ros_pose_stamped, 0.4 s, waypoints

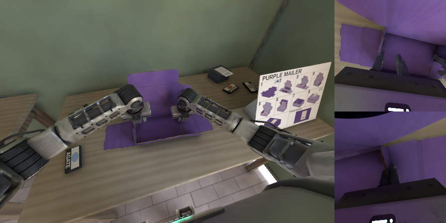R 495 -194 799, 25 -1 -97, -6 -100 0, 3. L 485 13 875, 31 -2 -95, -6 -100 0, 33. Base. Head -15 49. Camera 114 -20 1328, 64 -17 -75, -26 -97 0
right_pose: {position: {x: 0.4945, y: -0.1942, z: 0.7994}, orientation: {x: 0.992, y: -0.028, z: 0.126, w: 0.003}}
right_gripper: {position: 0.0027}
left_pose: {position: {x: 0.4848, y: 0.0133, z: 0.8751}, orientation: {x: 0.987, y: -0.032, z: 0.157, w: 0.005}}
left_gripper: {position: 0.0327}
base: {forward: 0.0000, left: 0.0000, turn_left: 0.000}
head: {pan: -0.262, tilt: 0.849}

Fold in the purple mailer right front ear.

right_pose: {position: {x: 0.4935, y: -0.1934, z: 0.7907}, orientation: {x: 0.992, y: -0.026, z: 0.122, w: 0.003}}
right_gripper: {position: 0.0041}
left_pose: {position: {x: 0.4800, y: 0.0451, z: 0.8357}, orientation: {x: 0.965, y: -0.030, z: 0.259, w: 0.009}}
base: {forward: 0.0001, left: 0.0000, turn_left: 0.000}
